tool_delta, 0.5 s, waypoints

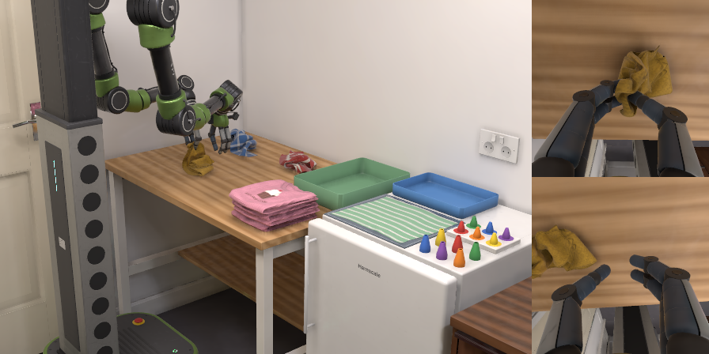R -178 830 2714, -1 100 0, 62 0 -78, 27, tips 0 -23 146, 12 21 146, -12 21 147. L -293 865 2866, 0 100 1, 55 1 -83, 0, tips 0 16 143, 12 0 146, -12 0 145. Base. Camera 956, 0 33 94, 100 0 0

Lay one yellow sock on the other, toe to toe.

R500500500500500500501t500500500i500500500m500500500 L503575532500500502500t500473485i500525485m500520487 B500500500
